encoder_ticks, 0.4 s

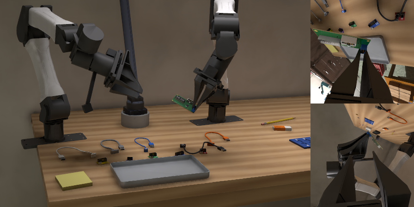R joints 15 -31 133 28 36 -70, 308 -118 196, 24 90 -38, -84 -1 -55, 36. L joints 30 11 89 62 63 -5, 328 61 147, 1 -53 -85, 64 66 -41, 8. Camera 1472 -577 501, -88 39 -26, 40 92 2
2217,1692,3561,2361,2463,1256,36,2387,2178,3064,2748,2762,1989,8

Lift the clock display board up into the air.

2337,1686,3572,2296,2394,1111,36,2378,2111,3107,2759,2581,1778,0
